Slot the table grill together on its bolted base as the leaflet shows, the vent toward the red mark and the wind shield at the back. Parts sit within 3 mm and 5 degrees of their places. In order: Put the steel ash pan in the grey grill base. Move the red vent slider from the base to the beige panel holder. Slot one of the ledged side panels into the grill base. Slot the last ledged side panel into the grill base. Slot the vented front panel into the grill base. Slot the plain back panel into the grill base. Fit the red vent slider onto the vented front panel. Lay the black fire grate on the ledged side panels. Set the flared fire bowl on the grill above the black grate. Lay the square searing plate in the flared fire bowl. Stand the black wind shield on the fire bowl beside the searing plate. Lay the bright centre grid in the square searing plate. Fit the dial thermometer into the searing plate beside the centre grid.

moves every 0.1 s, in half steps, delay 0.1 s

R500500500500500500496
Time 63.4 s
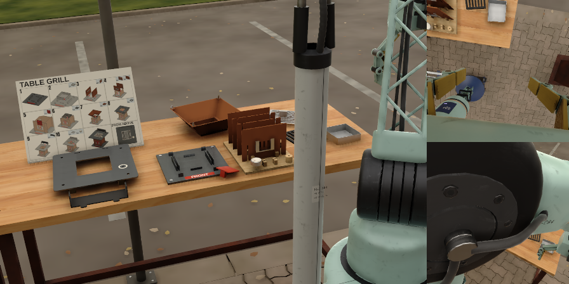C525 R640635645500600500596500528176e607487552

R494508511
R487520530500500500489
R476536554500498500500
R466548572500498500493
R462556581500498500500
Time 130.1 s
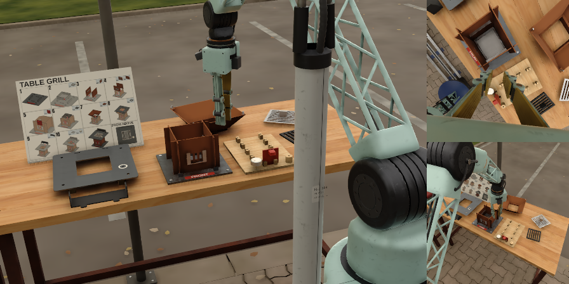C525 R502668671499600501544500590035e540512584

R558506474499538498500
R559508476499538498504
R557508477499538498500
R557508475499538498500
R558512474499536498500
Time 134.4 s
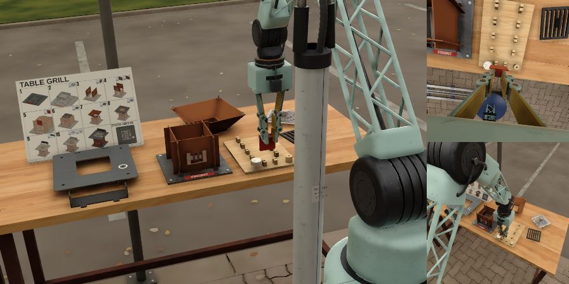C525 R536677653500600502596500527019e557502578

R419430462
R413440462
R408448460
R400458463
R397468470
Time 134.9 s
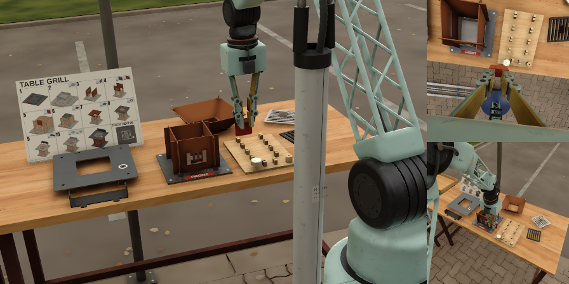C525 R515659643501600502596498527019e549494562

R391484476495500502500
R390504488
R398534508
R413556526
R439568536
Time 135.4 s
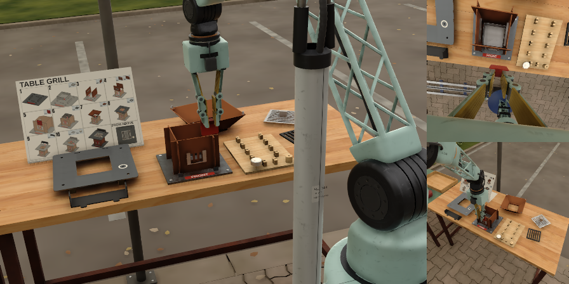C525 R488657639502600500596498527019e535498561

R462566539
R482550532
R492534526
R495522518
R497514512
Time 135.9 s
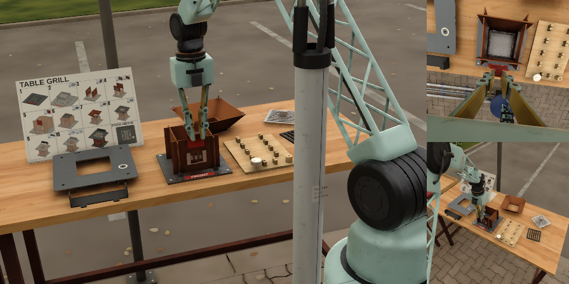C525 R479670647501600499596499527019e526509573

R497510508
R500506504
R500504504
hold
hold
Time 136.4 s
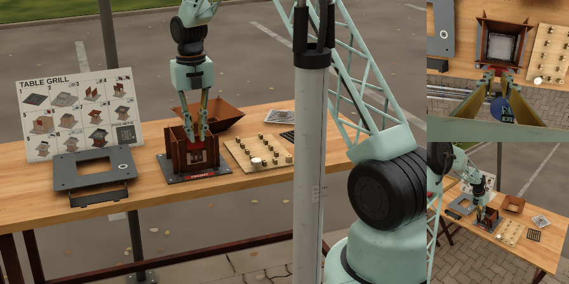C525 R478673649500600500596500527019e526510575

hold
R499506503
R498512505500498500500
R500518504
R501520502
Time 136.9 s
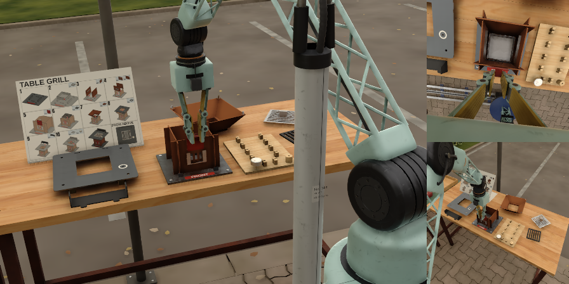C525 R478675650500600500596500527019e525511576

R500524500
R500530500
R500534500
R500532500
R500526500
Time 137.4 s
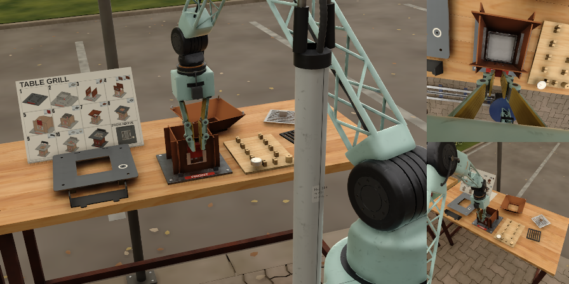C525 R478681650500600500596500528019e523515579

R500518500
R500512500
hold
hold
R500500500500500500517
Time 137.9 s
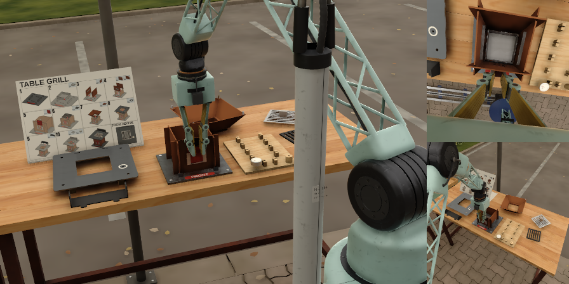C525 R478685650500600500596500528019e522517580

hold
hold
hold
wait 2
R500478500
R500450500
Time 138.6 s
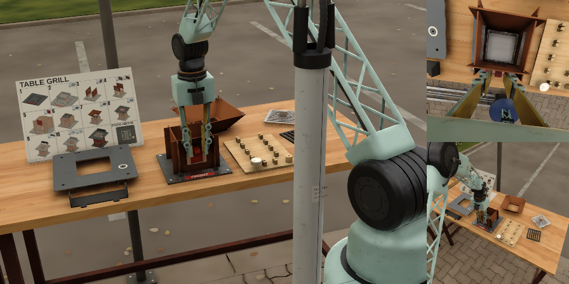C525 R478685650500600500596500528036e522517580

R503420501
R505404506500498500500
R514396511497496499500
R525392517497496499500
R540398530
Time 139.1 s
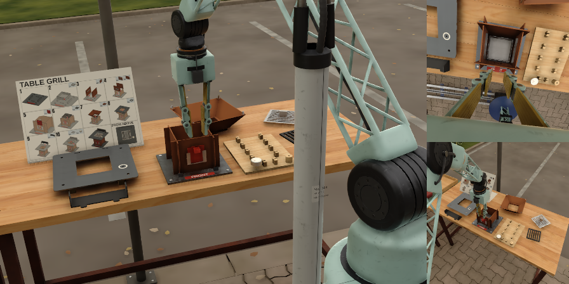C525 R479666651500600501596500529036e528508572

R556408541497496499500
R570430554
R582452560499496498500
R591474567499496498500
R595492569499496498500
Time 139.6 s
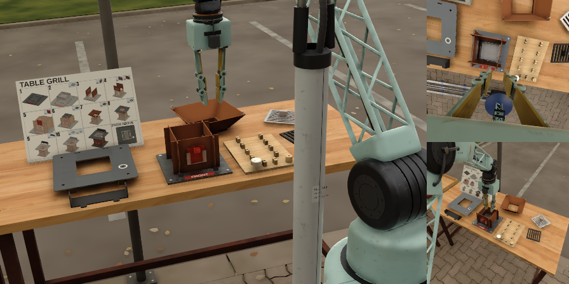C525 R494645662499600500595501532036e540502570

R595512571499496498500
R593522570501496497500
R594532568503496497500
R591538567504496498500
R590544565504496498500
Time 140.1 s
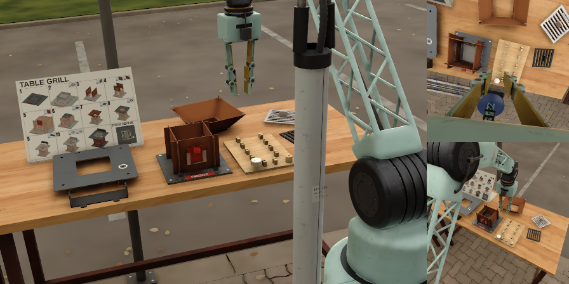C525 R518646680499600499593501536036e551507582

R588548566504496498500
R585554563503494497500
R585556563503494497497
R582560562
R582564560504496498500
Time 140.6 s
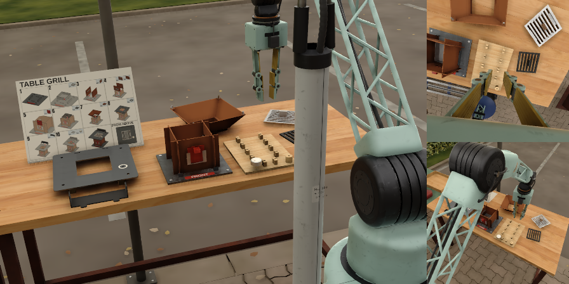C525 R540659696499600498592501540036e561517596

R581568558
R580568556504496498500
R577574555504496498500
R572576553
R565576548504498498500
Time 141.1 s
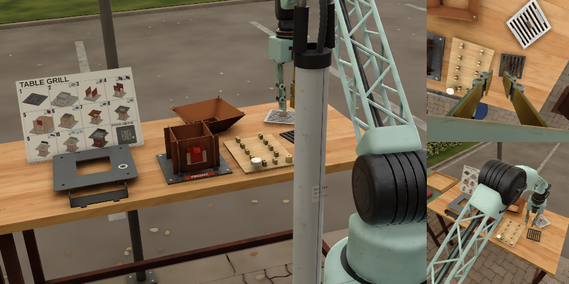C525 R560675710499600498590502543033e571531611

R553574540
R533560525504498498500
R513544510
R503526501
R500518500
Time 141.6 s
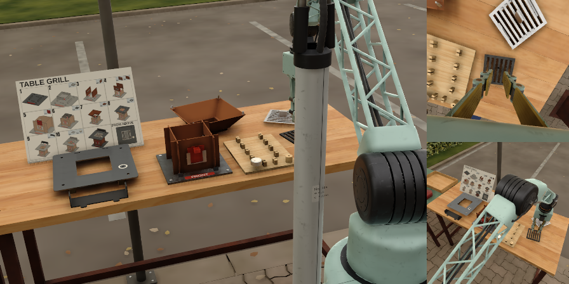C525 R572691719499600498589502545033e577544620

R498510501
R498504501
R500502500502500499500
hold
hold
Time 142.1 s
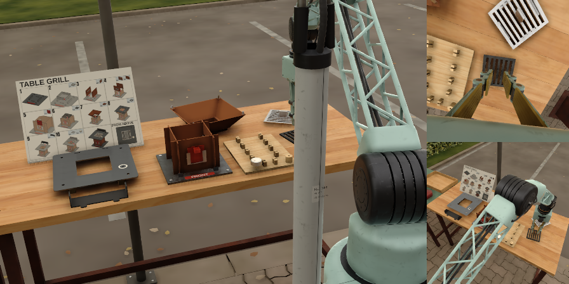C525 R572694719500600500589500545033e577545621

hold
R499514498
R500528496
R501536497
R502534499
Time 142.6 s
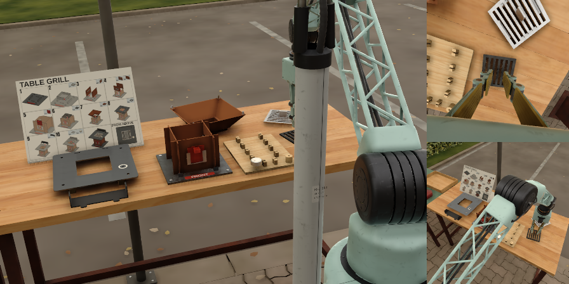C525 R572697718500600500589500545033e577546621

R500528500
R500526500
R500516500
R500506500
hold
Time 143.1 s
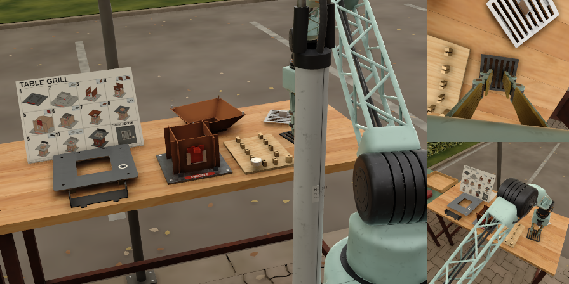C525 R572704718500600500589500545033e577549624

R500498500500500500467
hold
hold
hold
hold
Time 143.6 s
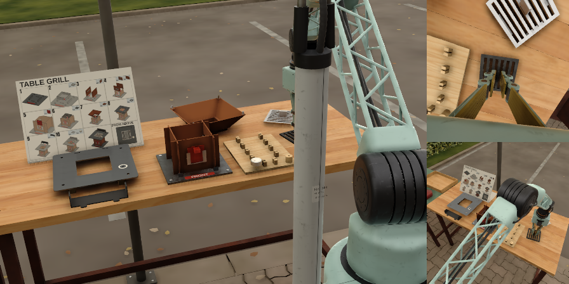C525 R572704718500600500589500545007e577549624

hold
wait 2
R497476499
R491452495
R469428485500502500500
R445422474500504500500
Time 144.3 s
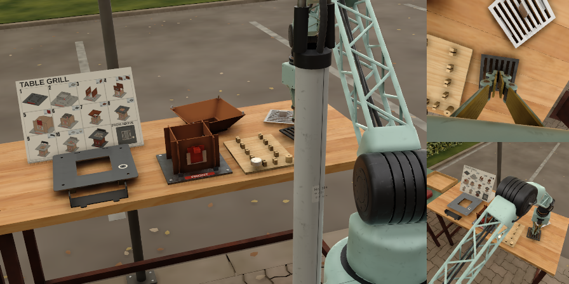C525 R571700718500600500589500545006e576547622

R423426464499504498500
R411434459499504498500
R405446455498506501500
R404452453496506502500
R403456454496504502500
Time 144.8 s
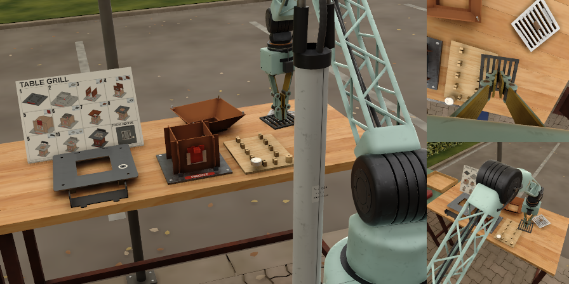C525 R552683709501600501591499541006e565532611

R400458453496504502500
R399460451498506501500
R400464453498506501500
R398466453498506501500
R399470451496506502500
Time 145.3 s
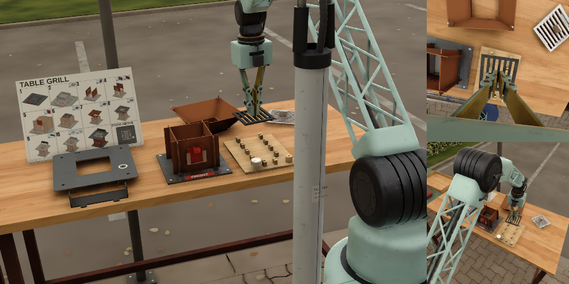C525 R524672696501600501593499536006e552524601

R399472451
R399472451499504503500
R397474450499506503500
R397478450499506503500
R396482452498504501500
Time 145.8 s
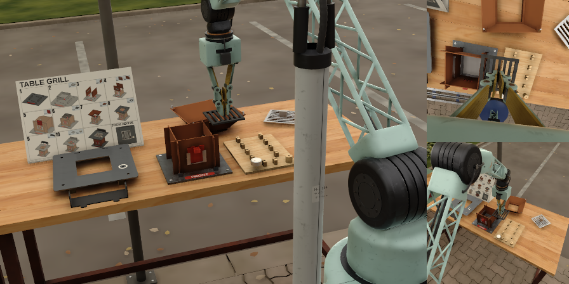C525 R498665683501600501595499531006e538519591

R398486453498504501500
R406494457499504503500
R421504461499504503500
R448516473
R472524486
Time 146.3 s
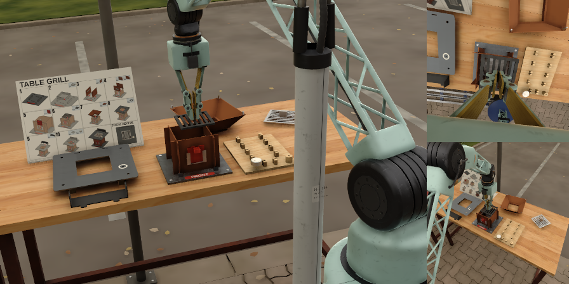C525 R476664673501600501596499527006e525519585

R492522497
R500516500
R503510501
R502506499
R500502500
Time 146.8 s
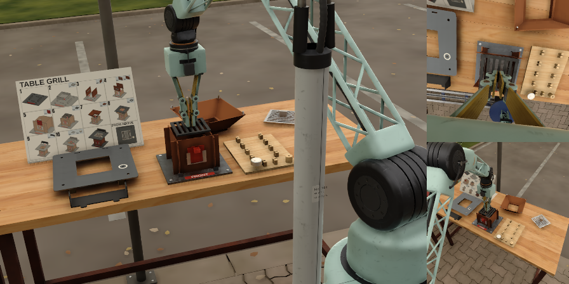C525 R472669671500600500596500527006e523521586

R500500500
hold
hold
hold
R500506500498500501500
R501514497
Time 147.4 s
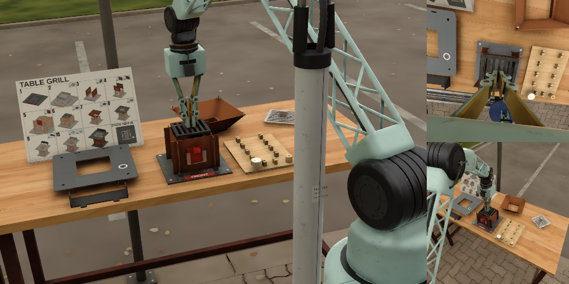C525 R472670671500600500596500527006e523521586

R502520499
R502518499
R500522500500500500500
R500530500
R500532500
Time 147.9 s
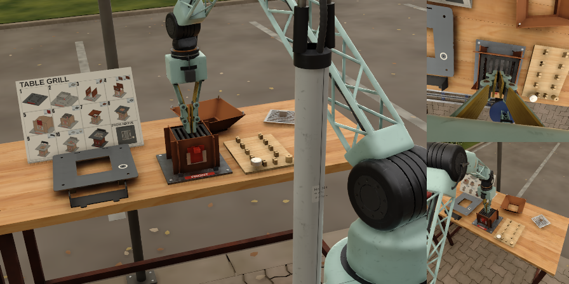C525 R472675671500600499596500527006e522523588

R500530500
R499524498
R500518500
hold
R500504500
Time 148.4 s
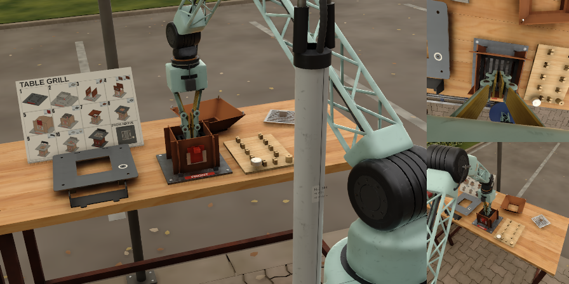C525 R472682671500600499596500527006e520527590

hold
hold
R500506500500500500520
hold
hold
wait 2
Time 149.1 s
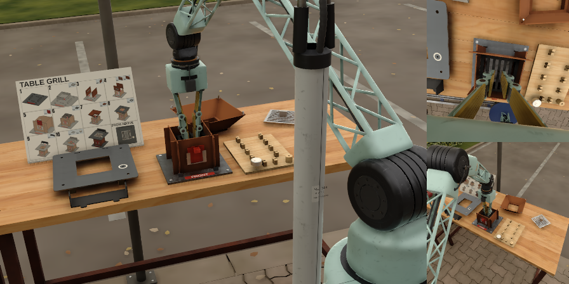C525 R472682671500600499596500527025e520527591

hold
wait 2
R500478500
R500454500
R500432500
R497432508504498498500
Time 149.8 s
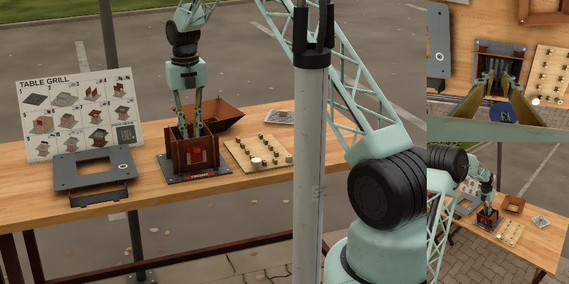C525 R472678671500600499596500527026e521525589

R484446538509494491500
R467462574518492486500
R456488598523488479500
R455504605528486474500
R453514606532486475500
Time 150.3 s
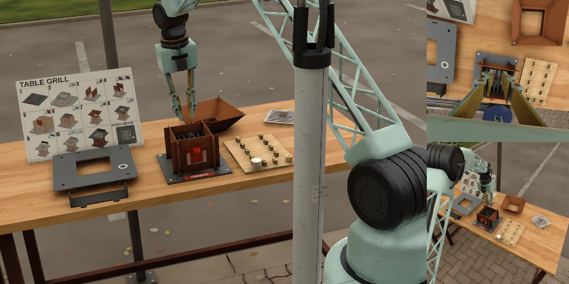C525 R467666683508599509594490532026e517527588

R457522605534486474500
R458524602534484474500
R458528602533484472503
R461536605535486471500
R465540603535486471500
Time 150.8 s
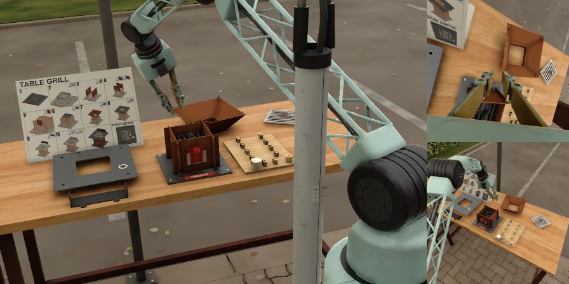C525 R456671709526591532584462538026e500548595

R473548597532486473500
R483552584527490477500
R499546557520492487500
R509536529514494492500
R514518511
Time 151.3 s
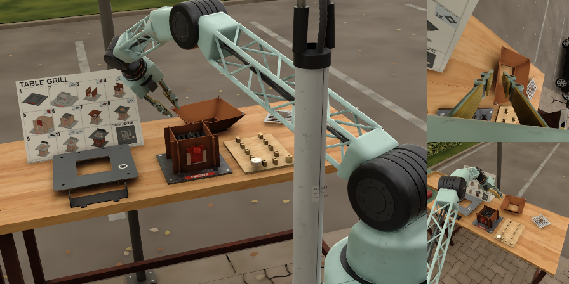C525 R451681730539578549572441536029e488576603

R507514506506498499500
R505508502
R502504499
R500504500
hold
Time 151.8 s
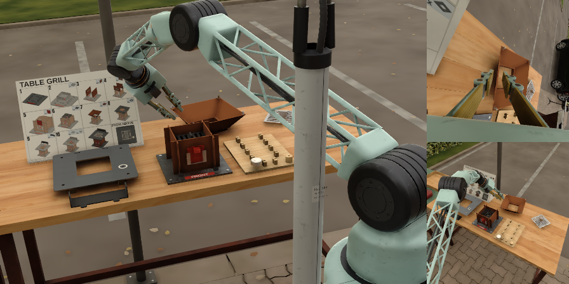C525 R453685732540574554570437534029e488576603

hold
R512516508
R525534513
R535550519
R537550519
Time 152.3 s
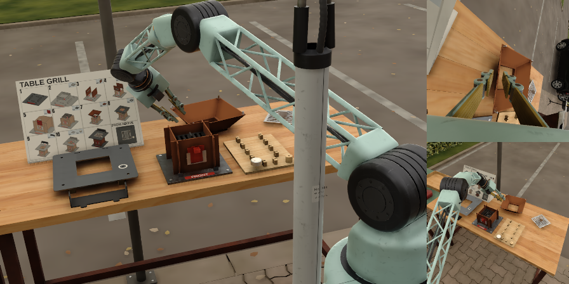C525 R456690734540574554570437534029e488577604

R533544516
R527538512
R522532510
R520528511
R514518507
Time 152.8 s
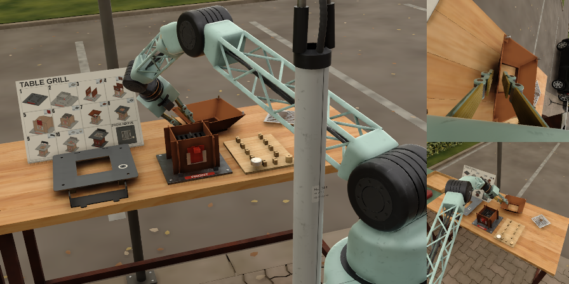C525 R463699738540574554570437534029e491581608

hold
hold
R499498498502500499471
hold
R500500500500500500500
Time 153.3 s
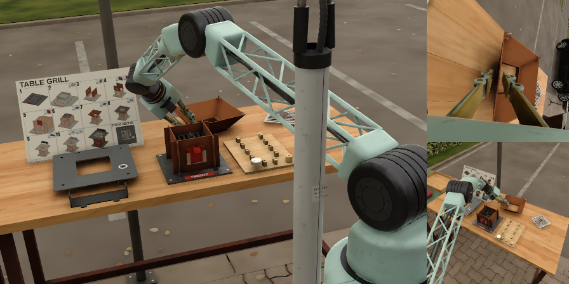C525 R465702738540574554570437534029e492582609

hold
hold
hold
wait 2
R499478498
R498452496
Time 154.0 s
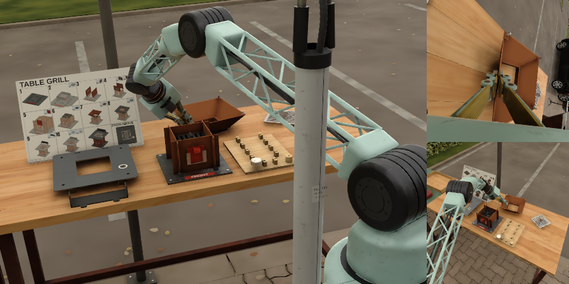C525 R465701738540574554570437534003e492582609

R496416482500502500500
R496392467501504497500
R488382444502506495500
R484392430503508492500
R483406418502508490500
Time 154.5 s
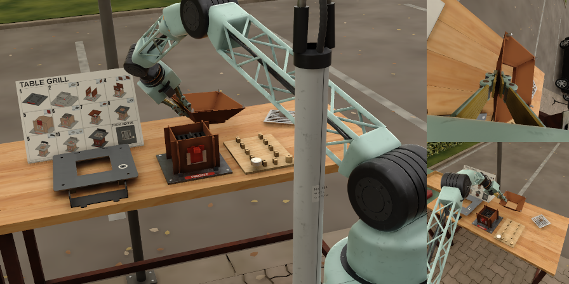C525 R465686734538576552573440534006e495566603

R482420410502508490500
R481428403500508491500
R481432399501508493500
R482438396501508493500
R481446393500508491500
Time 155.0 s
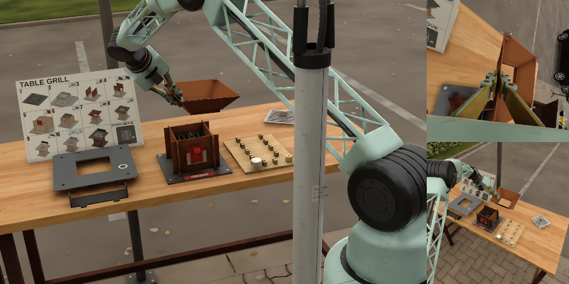C525 R460667712541576550574440529004e493546588

R480454391499508492500
R479462389500508491500
R481470388500508491500
R479484389500508491500
R481506403
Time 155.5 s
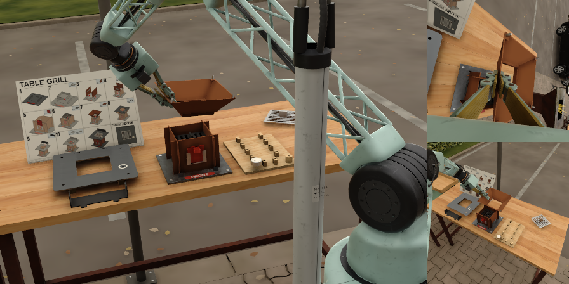C525 R455656681544576548576440524004e491531572

R484524426500506491500
R491532456
R495530480
R500522496
R499512498
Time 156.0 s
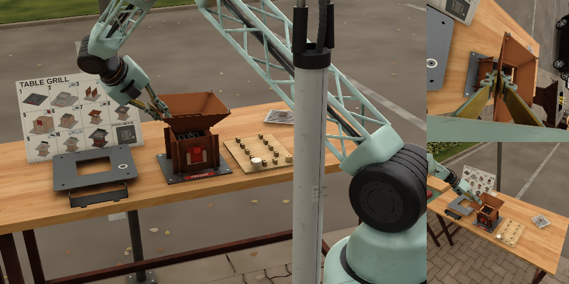C525 R451662665547575546576439521004e486531565

R499504498
R499500498
R499498498
R499498498503500492500
R499496498502500490500
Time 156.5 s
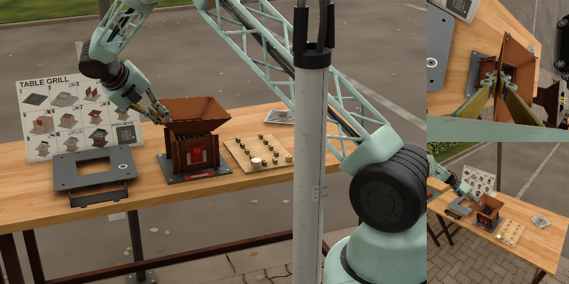C525 R451666665547576545577440522005e485532566

R499494498504500489500
hold
hold
hold
hold
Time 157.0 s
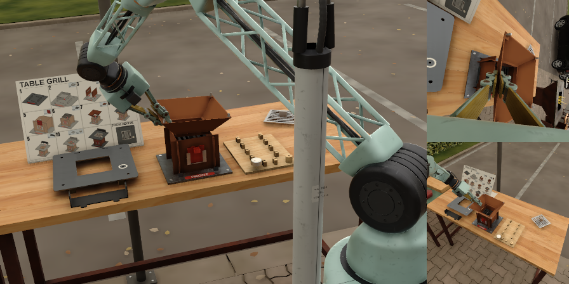C525 R451666665548574546576438521005e484533566

R501492497502500490500
hold
R501492497
hold
hold
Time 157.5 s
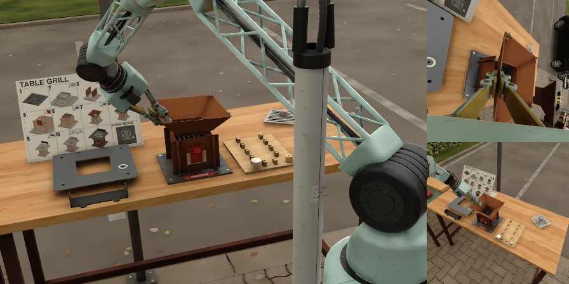C525 R452666665549574546575437521004e484534566

hold
R500502500503502488500
R499510498506502484500
R497516499506500484500
R499514498
